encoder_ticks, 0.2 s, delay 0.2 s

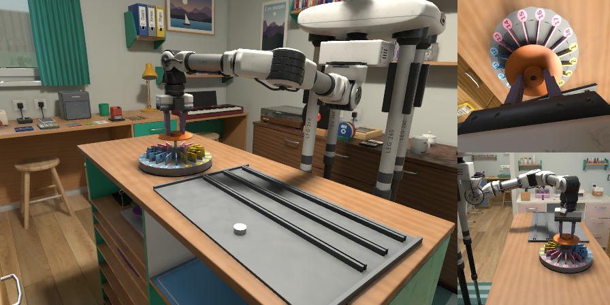R joints 0 104 91 84 77 90 26, 659 -393 118, 1 -1 -100, -94 34 -1, 39. Torso joints 625. Base. Camera 1288 346 336, -74 -60 -29, -63 77 2
2051,3226,3080,3007,2921,3075,2338,39,625,0,0,2048

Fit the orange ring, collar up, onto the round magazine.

2050,3221,3085,3011,2926,3068,2336,29,625,0,0,2048
